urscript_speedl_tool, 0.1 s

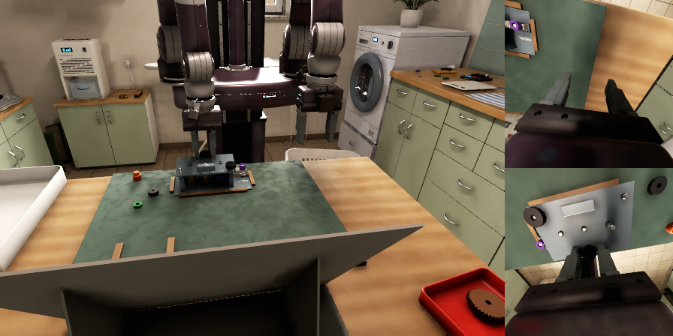R -125 359 714, 0 100 0, -99 0 -15, 32. L 157 296 683, 0 100 0, 99 0 17, 65. Base. Camera 444, 0 49 87, 100 -1 0

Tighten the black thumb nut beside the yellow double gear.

speedl(in_tool([0.000, 0.000, 0.000, 0.00, 0.00, 0.00]), a=5) # right
rq_move(168) # right
speedl(in_tool([0.000, 0.000, 0.000, 0.00, 0.00, 0.00]), a=5) # left
rq_move(80) # left
set_base([0.000, 0.000, 0.00])
